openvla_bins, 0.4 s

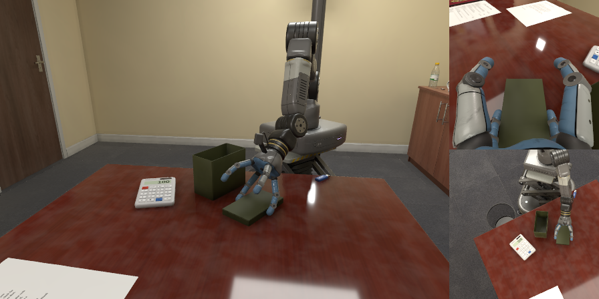R 55 108 731, -55 74 -38, -25 29 92, 122, tips 0 -68 123, 67 0 123, 0 68 123, -68 0 123. Camera 390, -1 -95 -32

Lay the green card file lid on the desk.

128 125 127 128 128 128 255 128 125 127 131 128 128 128 131 127 125 128 127
